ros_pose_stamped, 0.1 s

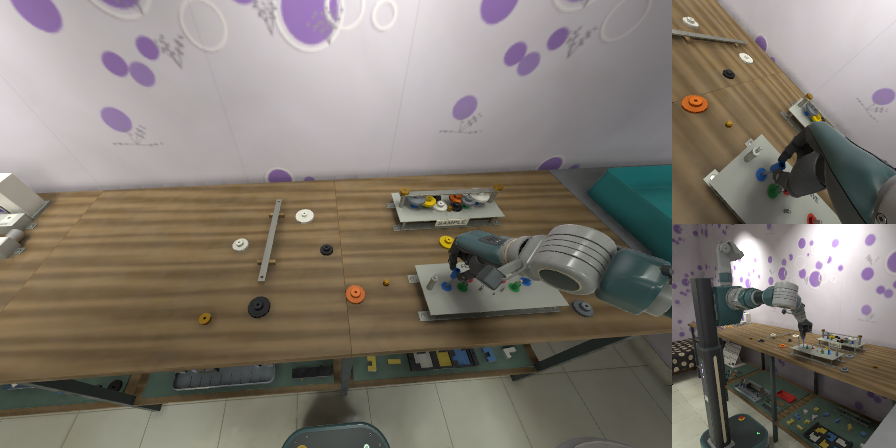R 398 -295 119, 3 1 -100, 97 25 3, 2, tips 15 35 124, 16 59 125, 7 45 63, -10 43 56, -22 42 51. Base. Camera 130 -11 592, 67 -5 -74, -7 -100 0
pose: {position: {x: 0.3981, y: -0.2947, z: 0.1186}, orientation: {x: 0.613, y: 0.790, z: 0.013, w: 0.007}}
gripper: {position: 0.0018}
thumb: {thumb_x: 0.0151, thumb_y: 0.0351, thumb_z: 0.1242}
index: {index_x: 0.0157, index_y: 0.0589, index_z: 0.1254}
middle: {middle_x: 0.0068, middle_y: 0.0449, middle_z: 0.0629}
ring: {ring_x: -0.0099, ring_y: 0.0429, ring_z: 0.0555}
little: {little_x: -0.0222, little_y: 0.0421, little_z: 0.0510}
base: {forward: 0.0000, left: 0.0000, turn_left: 0.000}

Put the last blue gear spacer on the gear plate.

pose: {position: {x: 0.3980, y: -0.2947, z: 0.1141}, orientation: {x: 0.612, y: 0.790, z: 0.016, w: 0.007}}
gripper: {position: 0.0000}
thumb: {thumb_x: 0.0163, thumb_y: 0.0424, thumb_z: 0.1218}
index: {index_x: 0.0167, index_y: 0.0514, index_z: 0.1231}
middle: {middle_x: 0.0067, middle_y: 0.0445, middle_z: 0.0631}
ring: {ring_x: -0.0099, ring_y: 0.0430, ring_z: 0.0552}
little: {little_x: -0.0219, little_y: 0.0421, little_z: 0.0512}
base: {forward: 0.0000, left: -0.0002, turn_left: 0.000}
